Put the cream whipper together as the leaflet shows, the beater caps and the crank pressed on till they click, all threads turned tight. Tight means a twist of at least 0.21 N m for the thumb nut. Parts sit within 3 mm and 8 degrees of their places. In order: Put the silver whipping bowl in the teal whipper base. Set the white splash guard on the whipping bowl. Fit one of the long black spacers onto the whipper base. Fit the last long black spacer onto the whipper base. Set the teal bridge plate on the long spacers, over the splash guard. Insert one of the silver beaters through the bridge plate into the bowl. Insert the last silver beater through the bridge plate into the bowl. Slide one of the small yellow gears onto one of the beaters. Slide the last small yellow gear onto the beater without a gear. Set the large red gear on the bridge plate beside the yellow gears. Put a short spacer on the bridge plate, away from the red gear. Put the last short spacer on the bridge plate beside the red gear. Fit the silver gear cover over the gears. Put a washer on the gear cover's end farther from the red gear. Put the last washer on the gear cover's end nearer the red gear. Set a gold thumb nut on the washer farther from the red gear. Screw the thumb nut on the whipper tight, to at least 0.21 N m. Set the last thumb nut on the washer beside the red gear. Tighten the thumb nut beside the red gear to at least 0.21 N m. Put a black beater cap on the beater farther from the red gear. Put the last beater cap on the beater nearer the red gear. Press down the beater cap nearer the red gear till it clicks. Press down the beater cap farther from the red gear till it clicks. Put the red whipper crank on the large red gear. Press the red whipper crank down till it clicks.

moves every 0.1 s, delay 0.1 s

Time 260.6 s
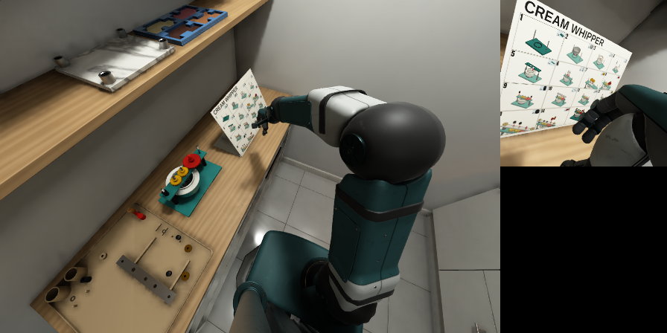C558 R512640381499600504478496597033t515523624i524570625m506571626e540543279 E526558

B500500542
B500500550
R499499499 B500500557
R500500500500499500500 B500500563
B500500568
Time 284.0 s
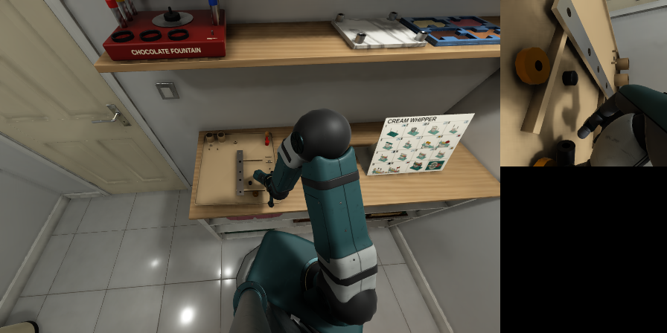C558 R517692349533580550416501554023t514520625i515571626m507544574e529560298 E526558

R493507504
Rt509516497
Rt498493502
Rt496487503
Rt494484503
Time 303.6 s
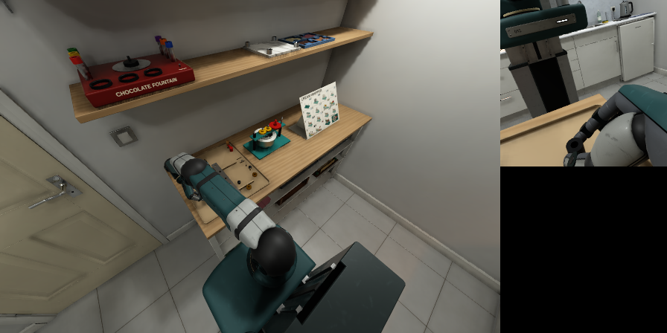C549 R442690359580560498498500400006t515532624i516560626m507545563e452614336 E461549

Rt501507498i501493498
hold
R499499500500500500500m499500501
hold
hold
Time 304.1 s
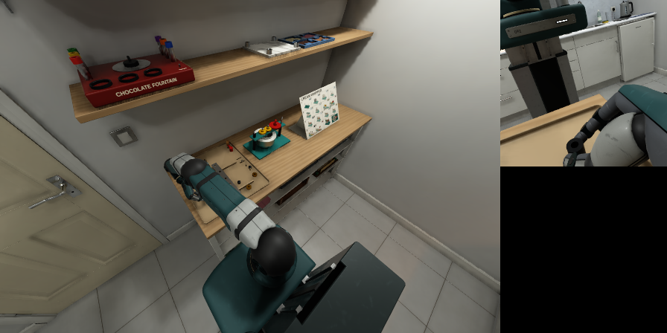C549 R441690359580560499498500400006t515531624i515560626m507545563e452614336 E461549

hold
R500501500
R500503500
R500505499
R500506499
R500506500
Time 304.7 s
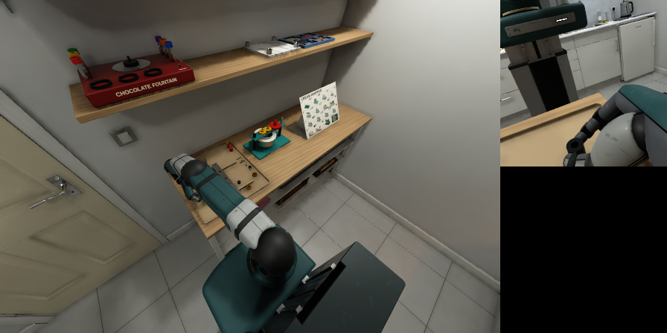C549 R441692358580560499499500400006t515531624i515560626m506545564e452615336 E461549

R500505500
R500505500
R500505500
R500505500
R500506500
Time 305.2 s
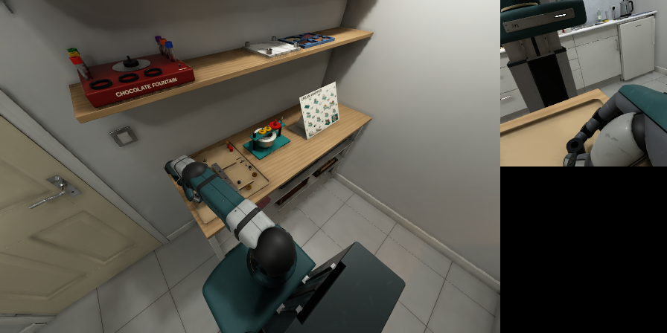C549 R441695359580560499499500400006t515531624i515560626m506545564e451618336 E461549

hold
R500502500i501491497
R500500500t500509498i502490497
Rm500500499
hold
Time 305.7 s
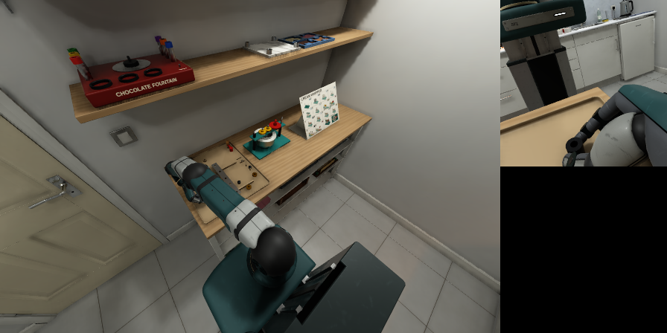C549 R441695359580560499499500400006t516531624i516560626m506545564e451619336 E461549

Ri501490497
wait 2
R500500499t500505499i501495499
Rt500501500i501500500
Rt500498500i500502500
Rt500496500i500504500
Rt500491500i499511500m500500502
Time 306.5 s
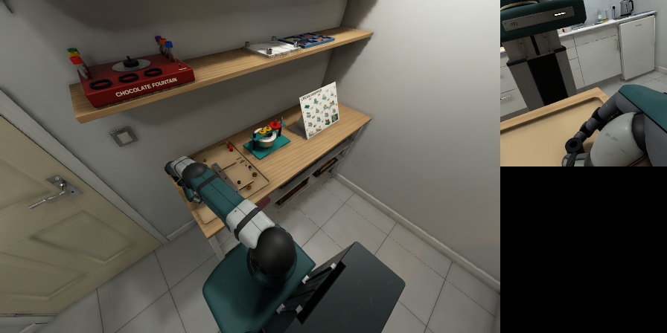C549 R441695358580560499499500400008t516530625i517561626m506545563e451618336 E461549

Rm500497504
Rt499496500i499506500m500499507
Rm500500506
Rm500500506
Rm500500505
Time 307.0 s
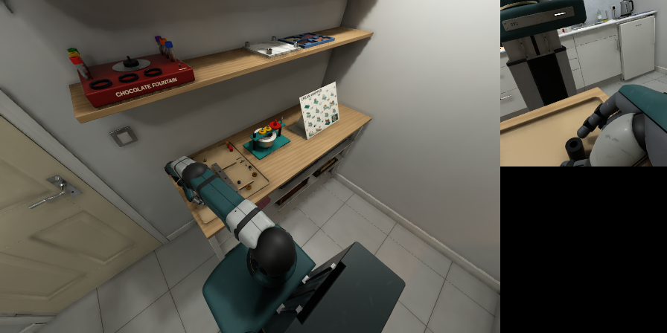C549 R441695358580560499499500400020t515522625i515571626m506543569e451618336 E461549

Rm500500502
Rm500501502
hold
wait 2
R500499500
R500491500
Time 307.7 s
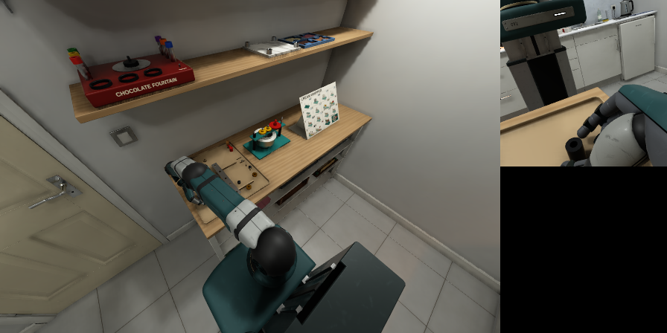C549 R441695358580560499499500400020t515522625i515571626m506544574e451618336 E461549

R500482500
R500475500
R500472500500500500500
R500472500
R501476500
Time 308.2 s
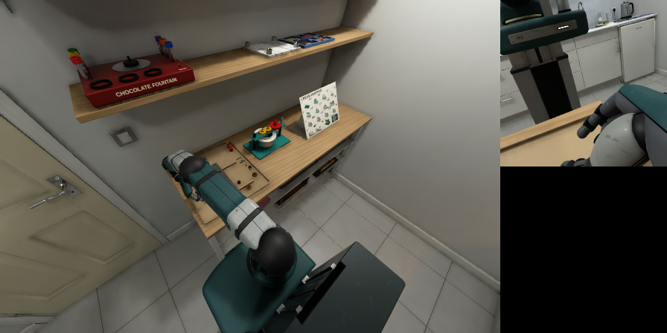C549 R441684358580560499499500400020t515522625i515571626m506544574e452610335 E461549

R501486500
hold
hold
R500500500
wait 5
Ri500501500m500500501
Rt500492501i501510501m499501510
Rt500480501i503522501m498513533
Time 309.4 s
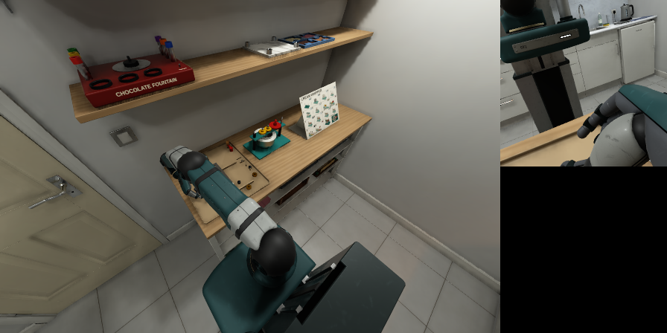C549 R441679358580560499499500400020t515522625i515571626m506544574e452604335 E461549

Rt500471499i507529499m498541547
Rt500473497i504522497m499554539
Ri505513497m502549518
Rm503527502
Rm502512499
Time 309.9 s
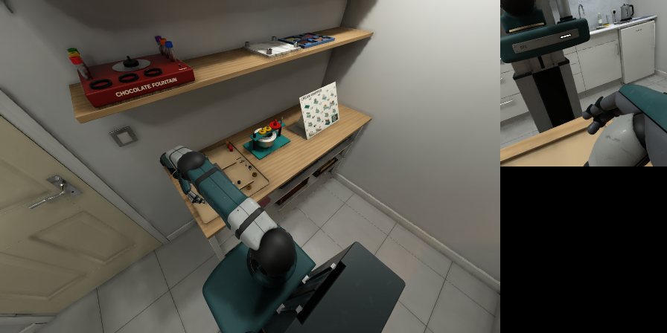C549 R441679358580560499499500400093t515490623i521603625m505594626e452604335 E461549

Ri501501500
hold
hold
hold
Rt500514502i500489501m500492500
Rt500517502i500485501m500488500
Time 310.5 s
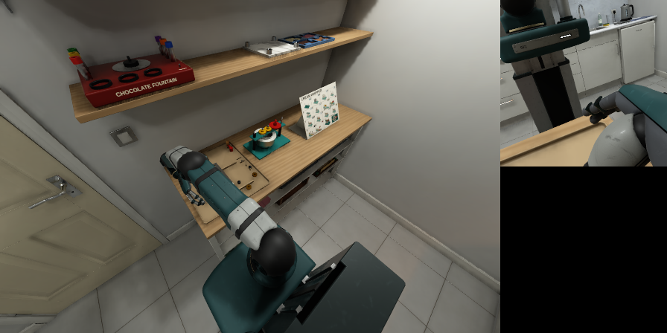C549 R441679358580560499499500400096t515488623i524605624m507606625e452604335 E461549

Rt500516501i500487500m500488500
Rt500511500i500489500m500488500
Rt500511500i500488500m500488500
Rt500513500i500488500m500488500
Rt500512500i500488500m500488500
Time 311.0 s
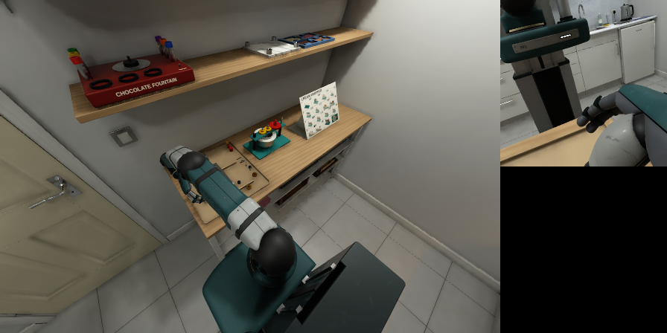C549 R441679358580560499499500400059t515511625i524583625m506586625e452604335 E461549

Rt500510500i500490500m500488500
Rt500502500i500495500m500493500
Rt500502500i500497500m500495500
Ri500498500m500499500
Rt500501500i500499500m500499500
Rt501504499i500498499m500498499
Rt500502500i501500500m500498500
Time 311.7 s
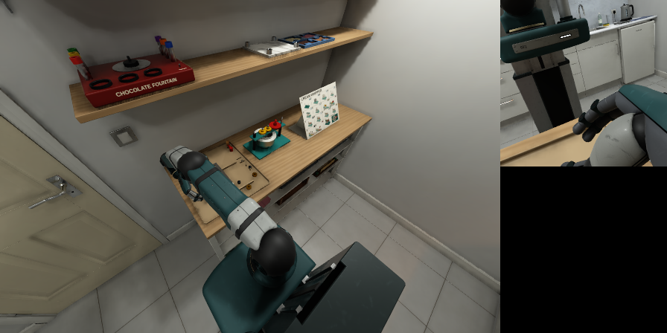C549 R441679358580560499499500400033t515523624i524570625m506572625e452604335 E461549

Rt500501500
Ri500501500
hold
B500500499
B500500496
B500500489
B500500481
B500500474
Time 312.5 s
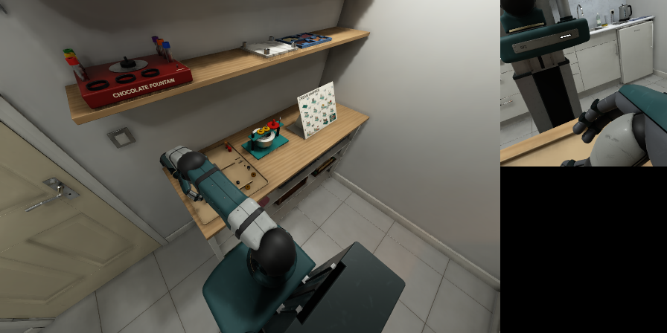C549 R441679358580560499499500400033t515523625i524571625m506571625e452604334 E461549

R501500501 B500500468
B500500462
R501500501 B500500455
B500500449
B500500444
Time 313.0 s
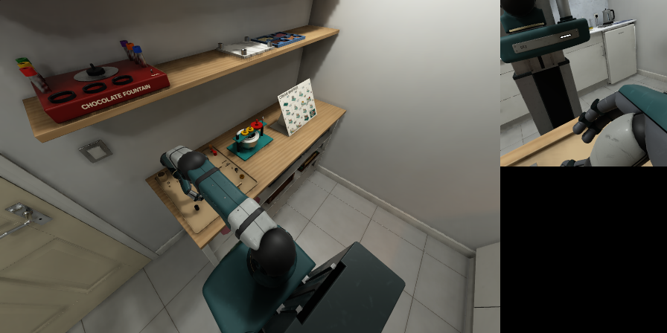C549 R441679358580560499499500400033t515523625i524571625m506571625e451604333 E461549

R501500500 B500500439
B500500433
B500500429
B500500426
B500500422
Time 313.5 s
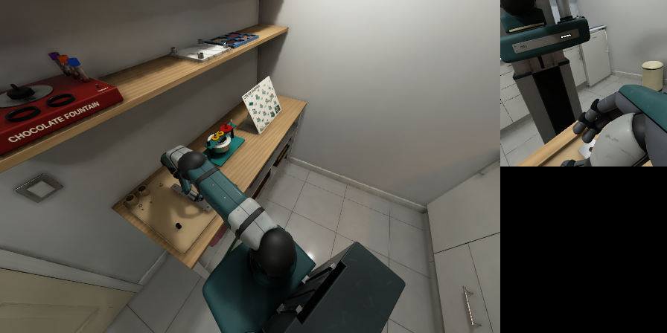C549 R442679358580560499498500400033t515523625i524571625m506571625e451604333 E461549

R501500501 B500500420
B500500417
R500500500500500500500 B500500416
R500500500 B500500415
B500500415
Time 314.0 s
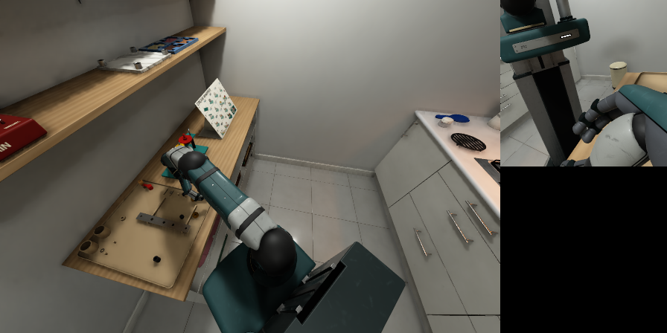C549 R442679359580560498498500400033t515523625i524571625m506571625e451604333 E461549

B500500415
B500500415
B500500416
B500500419
B500500421
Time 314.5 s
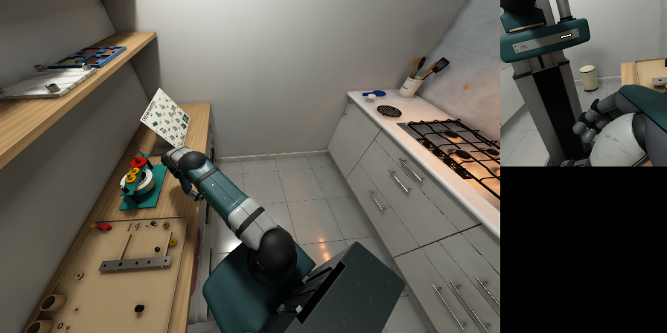C549 R442679359580560498498500400033t515523625i524571625m506571625e451604333 E461549

B500500423
B500500427
B500500431
B500500436
B500500441
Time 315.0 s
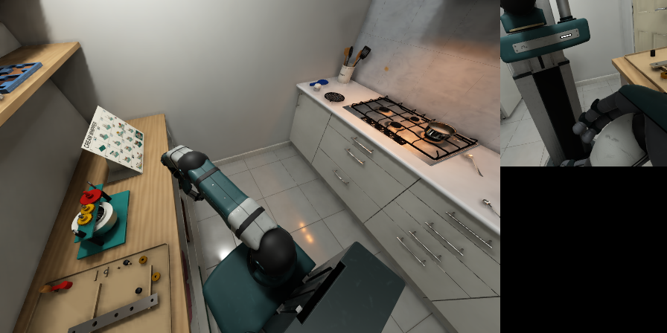C549 R442679359580560498498500400033t515523625i524571625m506571625e451604333 E461549

B500500447
R499500499 B500500452
B500500458
B500500464
B500500471
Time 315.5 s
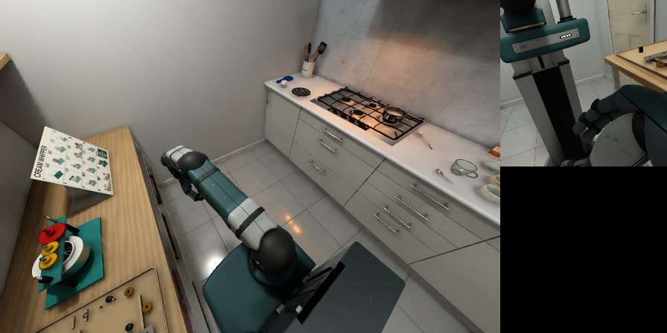C549 R442679359580560499498500400033t515523625i524571625m506571625e452604334 E461549

B500500478
B500500485
R499499499 B500500492
B504500498
B515500500
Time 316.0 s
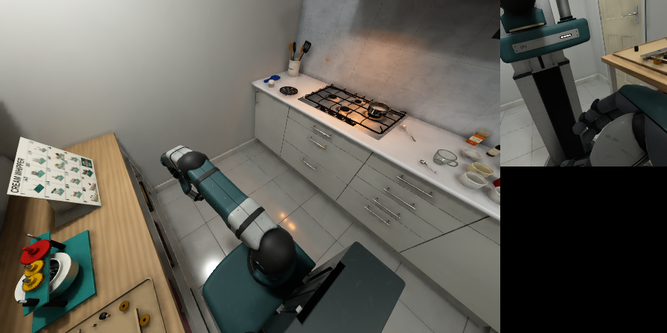C549 R441679358580560499499500400033t515523625i524571625m506571625e452604335 E461549

R499501500500500500500 B530500501
B544500501
B553500500
R500500501 B556500500
B554500500
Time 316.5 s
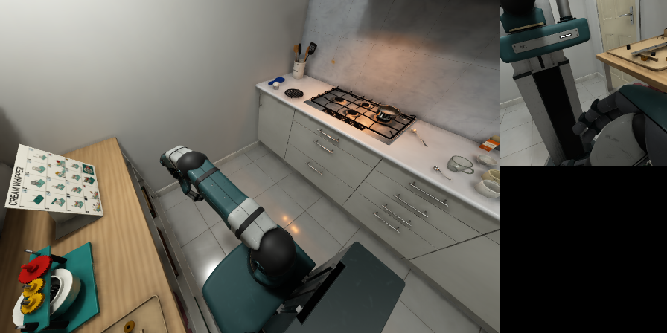C549 R441679358580560499499500400033t515523625i524571625m506571625e454604332 E461549

B545500500
B533500500
B517500500
B504500505
B499500516
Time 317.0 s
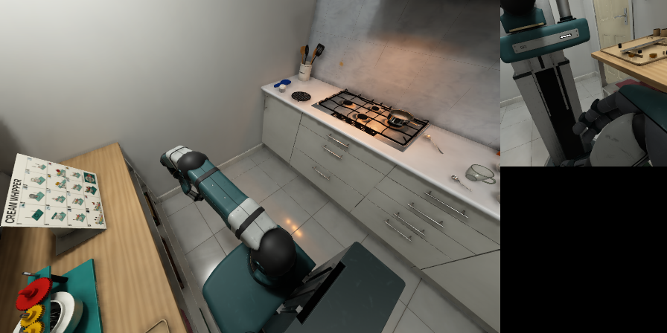C549 R442679358580560499499500400033t515523625i524571625m506571625e453604334 E461549

B499500531
B500500545
R498500499 B500500557
B500500565
B500500571
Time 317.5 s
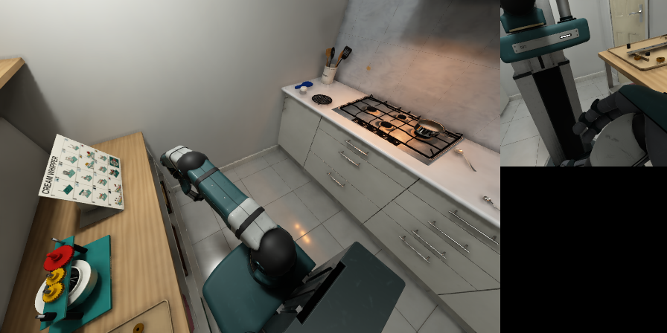C549 R441679358580560499499500400033t515523625i524571625m506571625e454604336 E461549

B500500575
B500500575
R500500499 B500500570
B500500563
B500500553
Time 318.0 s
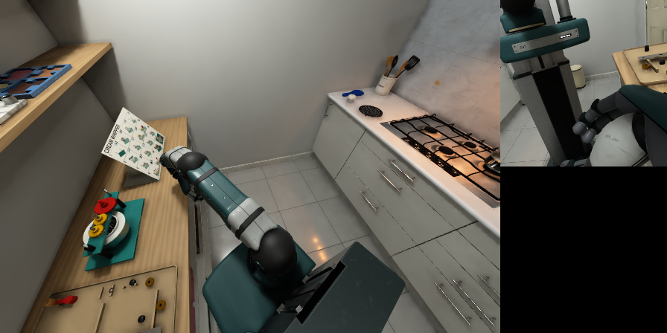C549 R441679358580560499499500400033t515523625i524571625m506571625e454604336 E461549

B500500542
R501500501 B500500528
B500500513
R502500502
hold
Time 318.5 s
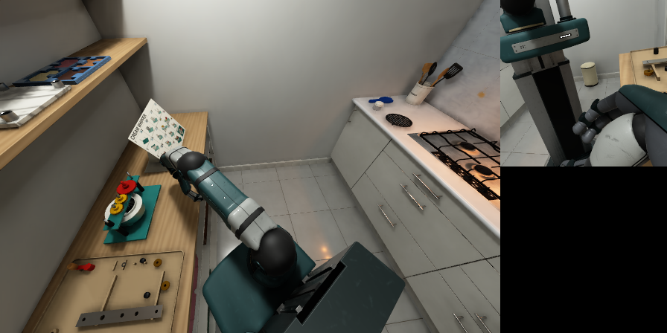C549 R441679358580560499499500400033t515523625i524571625m506571625e452604335 E461549

hold
hold
hold
E512502
E536506
E569511
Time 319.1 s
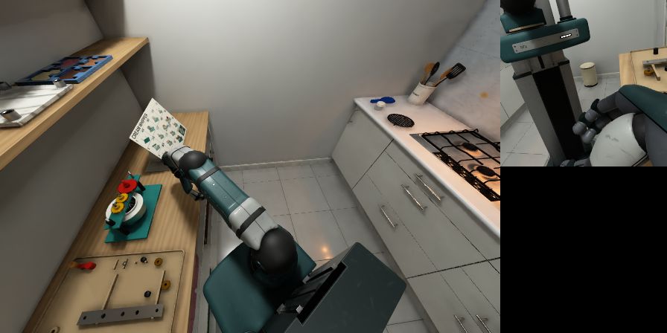C549 R444679360580560497496500400033t515523625i524571625m506571625e455604336 E462549

E602516
E628520
E644523
E648523
E639522
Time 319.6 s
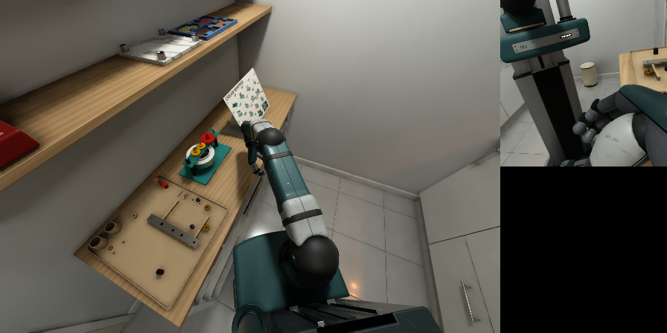C555 R529677368564560453441500419033t515523625i524571625m506571625e524602342 E497554

E617519
E587514
hold
hold
hold
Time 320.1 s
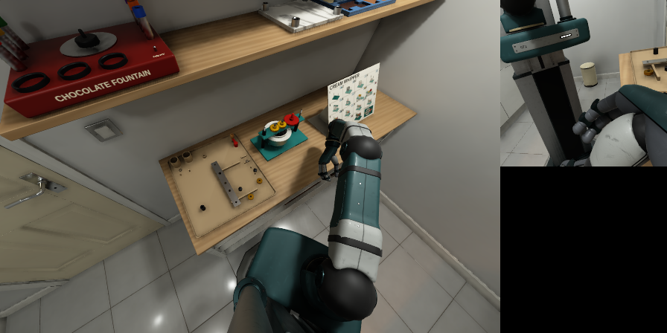C559 R595675335532560427409500460033t515523625i524571625m506571625e578600315 E527559

hold
hold
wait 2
R484500497503499495500
R468501494505498489500
R460500492508498486500
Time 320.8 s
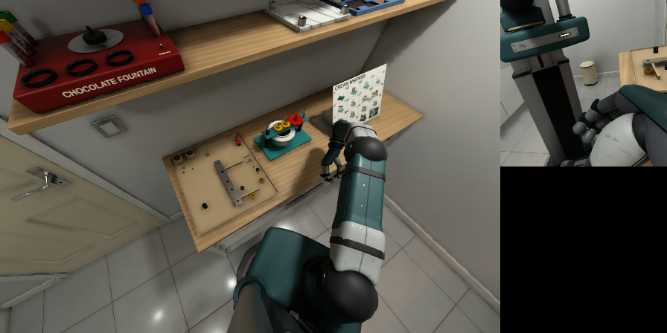C560 R593675333533560427408503460033t515523625i524571625m506571625e577597313 E527559

R460501491509498486500
R460501491511499486500
R460501491512499486500
R459500490512500487500
R459501490513500488500
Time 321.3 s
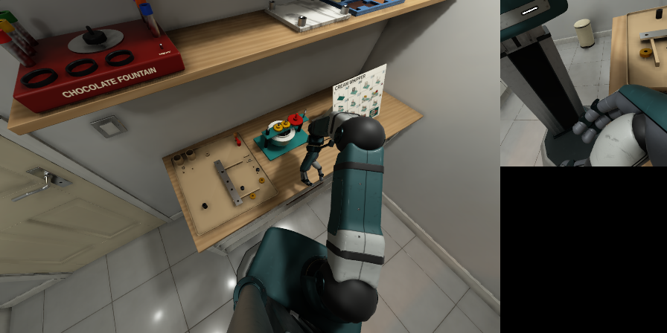C560 R572676329552560439415534460033t515523625i524571625m506571625e560577310 E527559

R459501490515500489500
R458501490515501491500
R457501490516501492500
R457501490516501493500
R456500490517502495500
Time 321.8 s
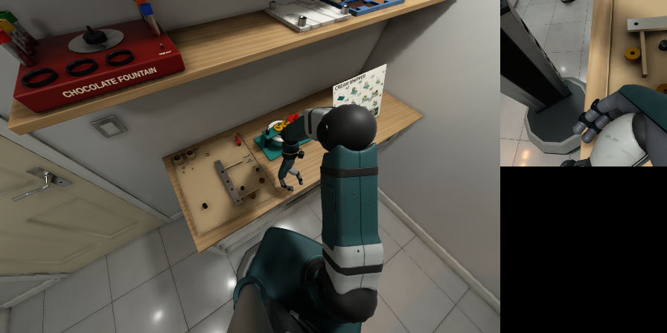C560 R547677324565562456424560473033t515523625i524571625m506571625e542562300 E527559

R456500490518503497500
R455500490518503499500
R455501490517504501500
R454501491517505503500
R454500491517505505500
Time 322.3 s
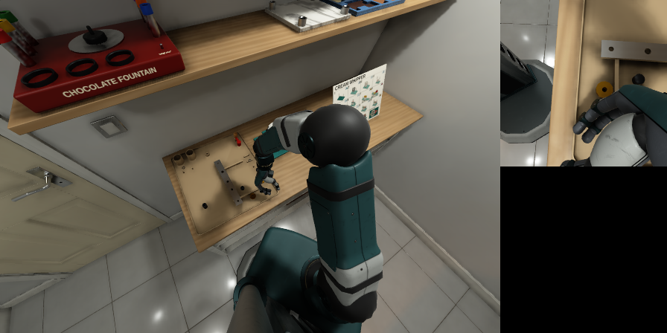C560 R521678319566570473427569498033t515523625i524571625m506571625e529552287 E527559

R454500491516506507500
R454500491515507508500
R454500491514507510500
R454500491513507511500
R454500490511508512500
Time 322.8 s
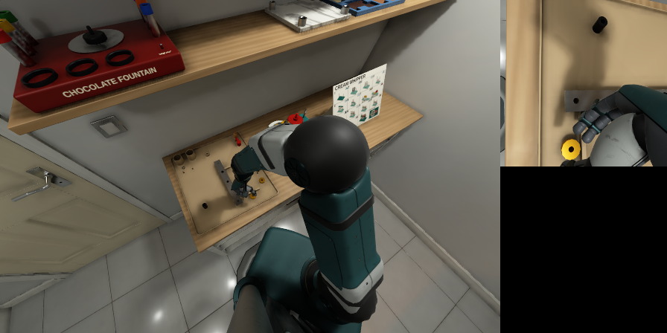C560 R495678314555583488421556525033t515523625i524571625m506571625e521546275 E527559

R454500490510509513500
R455501490508509514500
R456501490507508515500
R457501490506508516500
R459501491505508516500
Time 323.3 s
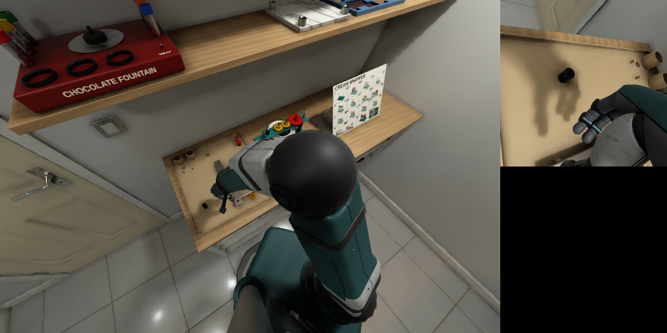C560 R470679309532595497416530545033t515523625i524571625m506571625e515546268 E527559

R460501492504508516500
R462502493503507516500
R468502493501505513500
R474501494501503509500
R485501497500502506500
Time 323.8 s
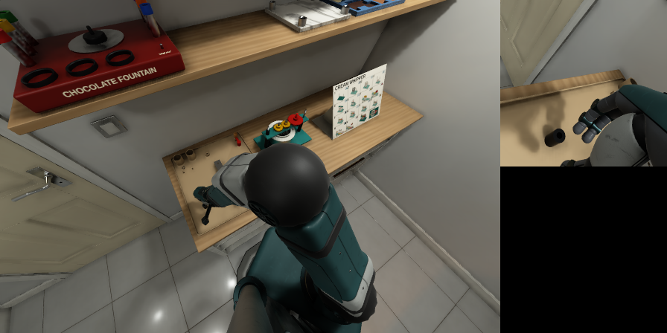C560 R450679306505600500418504557033t515523625i524571625m506571625e508549266 E527559

R494501499
hold
hold
hold
hold
R501508502
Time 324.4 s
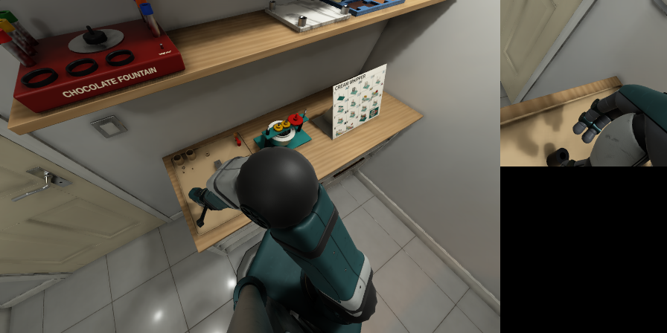C560 R445680305500600500419500558033t515523625i524571625m506571625e506550266 E527559

R501517504
R500521503500500500500
R500519502500500500500
R500515500
R500511500
